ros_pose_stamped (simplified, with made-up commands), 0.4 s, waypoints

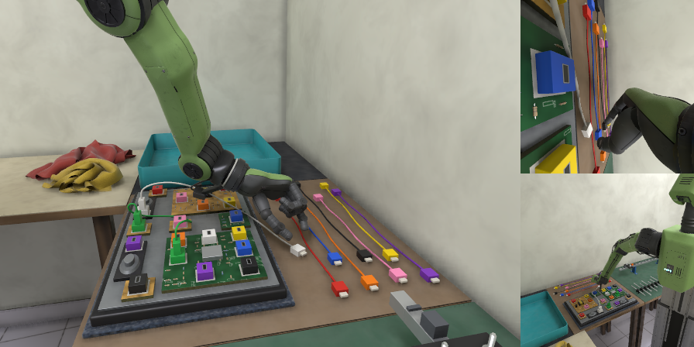R -113 -687 50, -69 -24 -68, 26 -96 7, 16, tips 15 25 124, 15 69 126, 7 44 74, -10 40 66. Base. Camera -613 -375 359, 85 -41 -32, -44 -90 -1
pose: {position: {x: -0.1126, y: -0.6873, z: 0.0496}, orientation: {x: 0.911, y: 0.106, z: -0.389, w: 0.085}}
gripper: {position: 0.0161}
thumb: {thumb_x: 0.0149, thumb_y: 0.0250, thumb_z: 0.1244}
index: {index_x: 0.0151, index_y: 0.0687, index_z: 0.1256}
middle: {middle_x: 0.0066, middle_y: 0.0435, middle_z: 0.0744}
ring: {ring_x: -0.0101, ring_y: 0.0403, ring_z: 0.0661}
base: {forward: 0.0000, left: 0.0000, turn_left: 0.000}

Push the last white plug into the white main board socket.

pose: {position: {x: -0.1121, y: -0.6882, z: 0.0214}, orientation: {x: 0.928, y: 0.095, z: -0.354, w: 0.068}}
thumb: {thumb_x: 0.0149, thumb_y: 0.0247, thumb_z: 0.1244}
index: {index_x: 0.0144, index_y: 0.0685, index_z: 0.1252}
middle: {middle_x: 0.0066, middle_y: 0.0436, middle_z: 0.0746}
ring: {ring_x: -0.0101, ring_y: 0.0401, ring_z: 0.0653}
